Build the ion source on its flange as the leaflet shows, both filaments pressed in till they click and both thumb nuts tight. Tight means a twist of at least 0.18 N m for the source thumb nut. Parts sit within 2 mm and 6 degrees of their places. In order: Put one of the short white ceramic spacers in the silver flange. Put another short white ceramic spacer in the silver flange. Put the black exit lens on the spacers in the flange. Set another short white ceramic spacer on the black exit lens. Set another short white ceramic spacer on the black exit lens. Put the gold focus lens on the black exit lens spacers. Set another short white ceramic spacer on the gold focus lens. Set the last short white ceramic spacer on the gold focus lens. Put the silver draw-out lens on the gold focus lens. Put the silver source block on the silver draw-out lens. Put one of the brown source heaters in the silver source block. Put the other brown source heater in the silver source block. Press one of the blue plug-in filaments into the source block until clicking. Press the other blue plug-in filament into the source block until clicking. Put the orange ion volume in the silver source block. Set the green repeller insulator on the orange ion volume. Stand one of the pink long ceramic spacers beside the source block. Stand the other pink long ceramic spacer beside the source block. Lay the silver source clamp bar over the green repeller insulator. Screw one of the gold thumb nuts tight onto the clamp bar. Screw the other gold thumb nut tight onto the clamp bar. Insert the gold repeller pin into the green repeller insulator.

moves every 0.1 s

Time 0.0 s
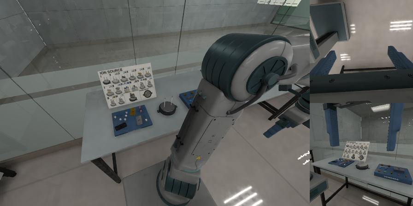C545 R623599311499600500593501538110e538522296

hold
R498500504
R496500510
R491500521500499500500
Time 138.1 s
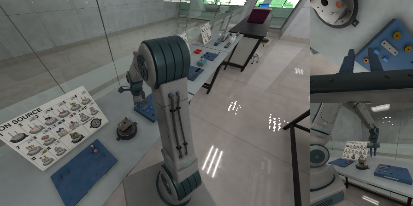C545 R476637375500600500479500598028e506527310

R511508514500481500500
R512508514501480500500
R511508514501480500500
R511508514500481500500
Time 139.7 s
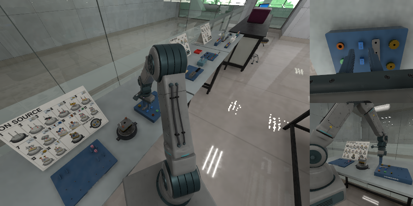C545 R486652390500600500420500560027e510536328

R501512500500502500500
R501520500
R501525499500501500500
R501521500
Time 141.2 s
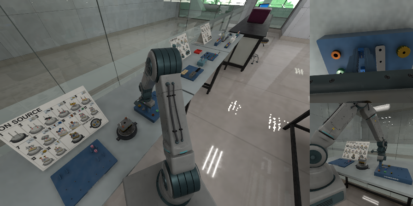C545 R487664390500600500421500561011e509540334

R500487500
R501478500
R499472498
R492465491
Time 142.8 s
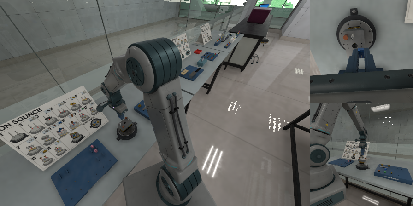C545 R450640356501600500421501561011e501527307

R500519500
R501509500
R500504500
hold
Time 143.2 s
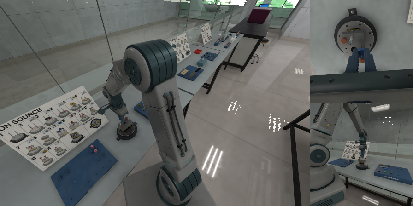C545 R450644355500600500422500562011e499529309

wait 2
R501501500
R501504500499500501500
R500506501498499501500
R500506501497499501500
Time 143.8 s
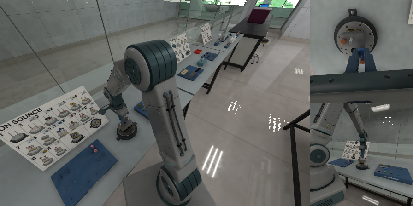C545 R450645356499600499421500562011e499529311

R500505501497500501500
R500505500498500502500
R500506499498500502500
hold
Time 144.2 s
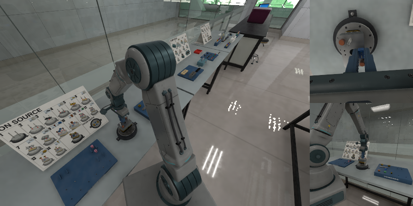C545 R450648356497600495421501561011e499530313

R500503500
hold
hold
R500501500
R500500499499500500514
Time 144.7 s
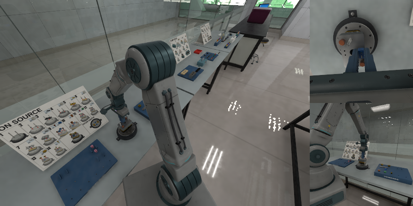C545 R450648356497600495421501561011e499530313

R500500499499500500509
R500500500
hold
R500499500
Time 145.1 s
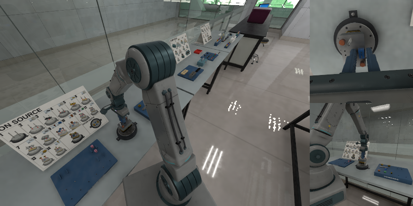C545 R450648356497600494421501561020e499531313

R500493500
R501485500
R502473501
R506465504
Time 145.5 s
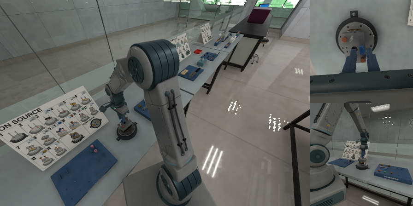C545 R450642356497600494421501561020e501529310

R520469513501500500500
R535481522
R543493529501500499500
R543502533501499499508
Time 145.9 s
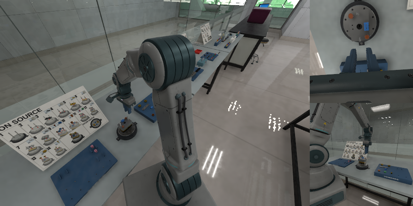C545 R462632364497600496421501561020e508526307

R541508535501499499500
R539512538502500499500
R536515540502500499500
R534516541502500499500
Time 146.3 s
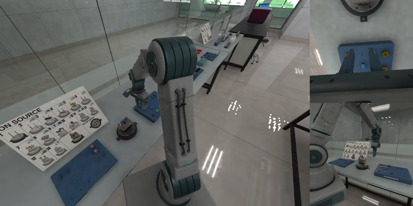C545 R478637380498600498421500561028e511529316

R533516541
R532517539502500499500
R528522533
R521526525501500499500
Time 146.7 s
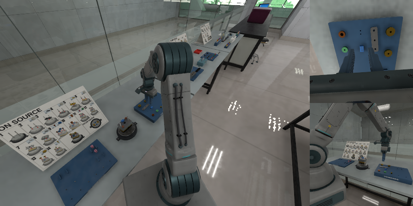C545 R491645396499600499420500561028e514535328

R511523514
R503517505e495507509
R500509500
hold
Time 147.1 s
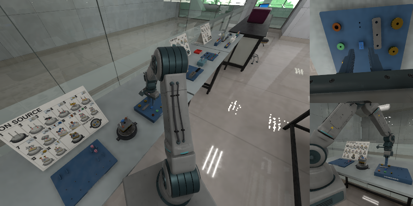C545 R494652400500600499420500561028e513539333

hold
hold
R500505500501500500496
R501512501501501500500
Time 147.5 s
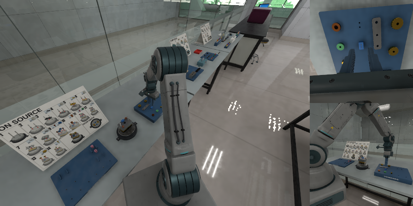C545 R494653400500600500421500561024e513539334

R501520501500502500500
R501524500
R500521499
R500514500
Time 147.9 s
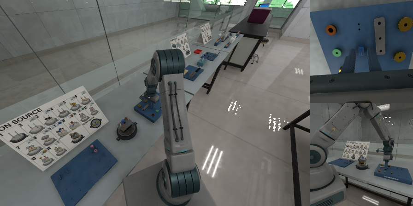C545 R495662400500600500422500562024e512543338

R500507500
hold
hold
R500499500500501500482
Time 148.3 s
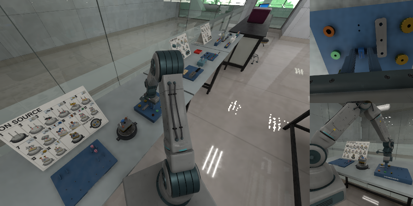C545 R494664400500600500422500562024e512544339

hold
R500500500500500500500
hold
hold
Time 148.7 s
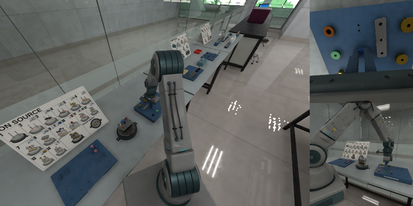C545 R494664400500600500422500562011e512544339

hold
R500494500
R500487500
R500478500
R499472498
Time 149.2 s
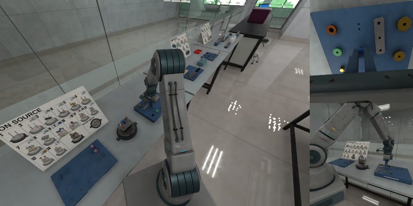C545 R494659400500600500422500562011e512542336

R491468490
R482466481
R473470472
R467476466
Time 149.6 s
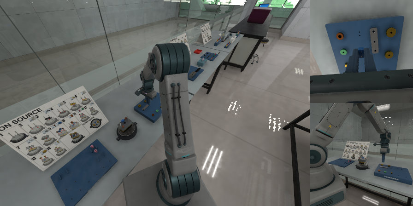C545 R488645393500600501422499562011e512534326

R465480463
R465480463
R465480462
R466481462500499501500
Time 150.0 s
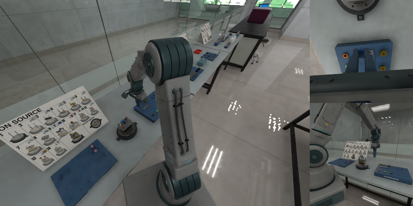C545 R473637377500600501422500562011e509528313

R468485459
R470490456
R473496454
R477503455
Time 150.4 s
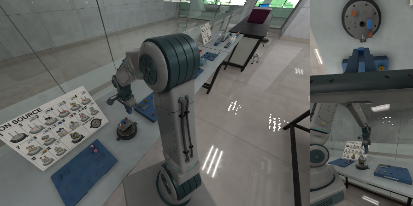C545 R461632359499600501421499562011e508524302

R486517469
R493528485
R498527496
R500519499
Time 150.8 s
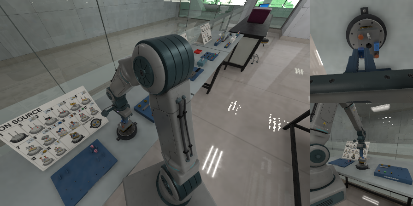C545 R457641350500600500421499562011e505525303

R501509500
R500504500
R500501500
hold
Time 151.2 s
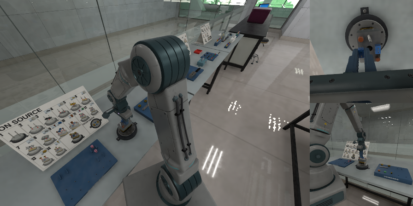C545 R457644350500600501421499562011e504526305

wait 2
R500501501
R500503502499500501500
R500504502498500501500
R500505501498500501500
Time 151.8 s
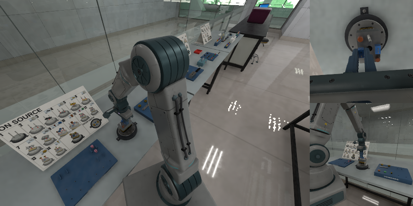C545 R457645350499600499421499562011e504526306

R500505500498500501500
R501505500498500501500
R501505500498500501500
R500505500498500501500
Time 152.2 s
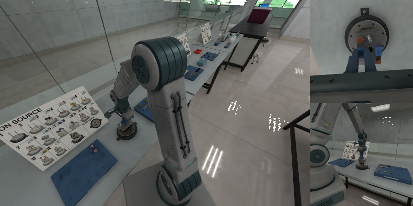C545 R457647350497600496422500562011e504527308

R500504500
R500503500
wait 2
R500502500
R500500500499500500515
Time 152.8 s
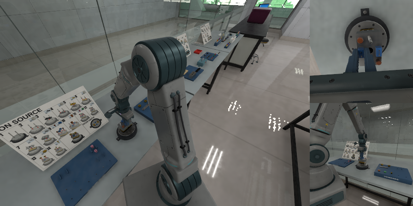C545 R457648350497600496421500562011e503527309

R500500500499500500509
hold
hold
R500499500
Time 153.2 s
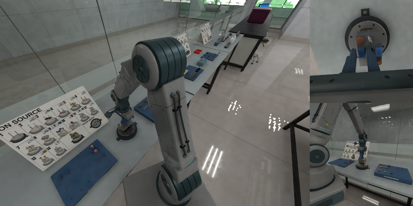C545 R457648350497600495421501562020e504527309

R500493500
R500485500
R502473502
R505464505501501500500
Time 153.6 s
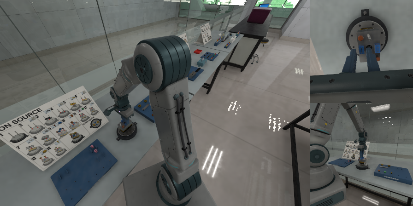C545 R457641351497600495421500562020e506526306

R512469513501507500500
R519481521500513500500
R522494525500516499500
R522499525500518499516
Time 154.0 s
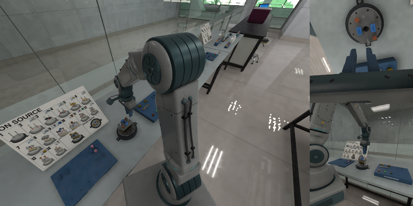C545 R464632358496600496432500573020e510524302

R522503522501519499500
R524505521501519499500
R525507519501518499500
R525508518501518499500
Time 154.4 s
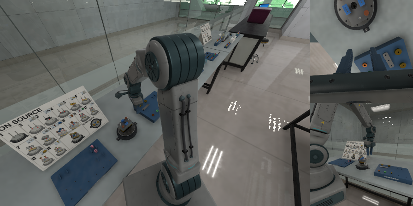C545 R472634366497600498452500587036e511525306

R525510516500518499500
R525512515500518499500
R526512515501519499500e498504509
R526512515501519499500
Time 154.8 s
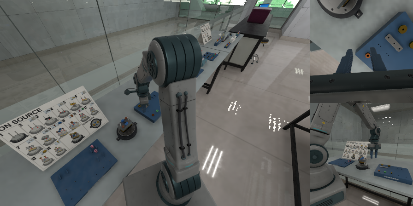C545 R484639374498600499480500598036e511526310

R525512514500518499500
R525514514500518499500
R523519513500517499500
R518523510500514499500
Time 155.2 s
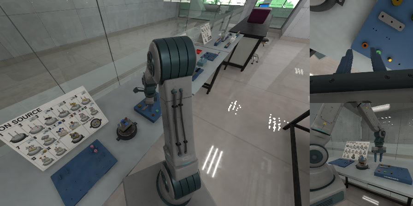C545 R494645380499600500506500600036e511529316

R511522507500508499500
R504517503
R501509500
hold
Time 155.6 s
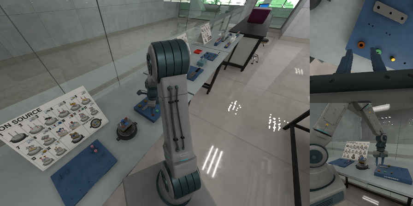C545 R497652382500600500514500599036e510532321

R500500500
hold
R500501500500500500496
R500506500
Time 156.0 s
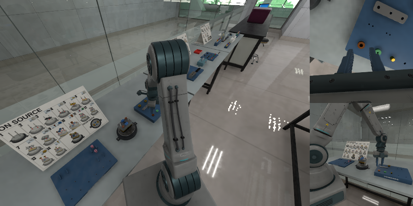C545 R497653382500600500513500599032e510532321

R501512500
R501520500
R501524499
R500521499
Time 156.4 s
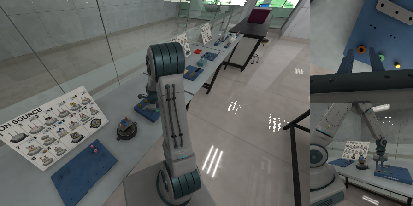C545 R498661381500600500514500599032e509535326

R500514500
R500506500
R500502500
hold
R500500500500501500478
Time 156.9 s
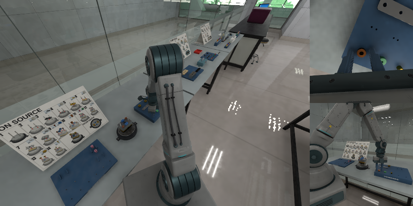C545 R498664381500600500513500599032e508536328

hold
hold
hold
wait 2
R500493500
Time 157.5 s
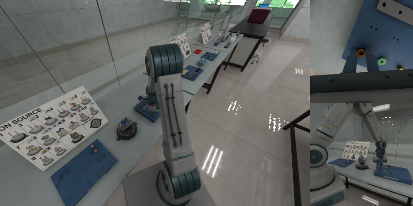C545 R498664382500600500514500599018e508536328

R500486500
R500479500
R499474499
R492466495500504500500
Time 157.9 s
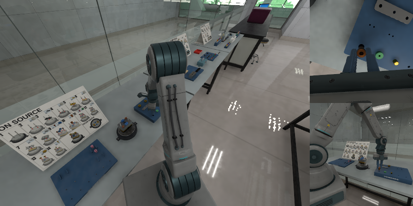C545 R497656381500600500514500599018e509533323

R484461489500508500500
R472464481500512500500
R462470476500515500500
R457474473500516500500
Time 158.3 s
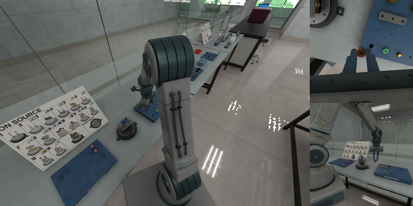C545 R487641374500600500530500595018e508527310

R455475472500516501500
R455478471499516501500
R454483471499516501500
R453491470500514500500
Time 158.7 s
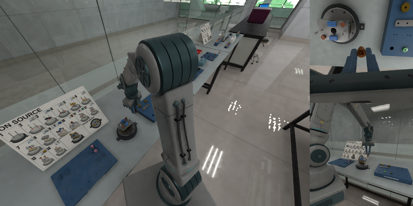C545 R468632362500600500552500586018e506524300

R454499471500512500500
R467515479500508501500
R482528489
R494528497
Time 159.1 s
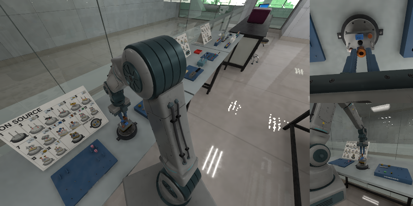C545 R454637353500600501562500579018e500525300

R498520499
R500511500500500500500
R501505500
hold
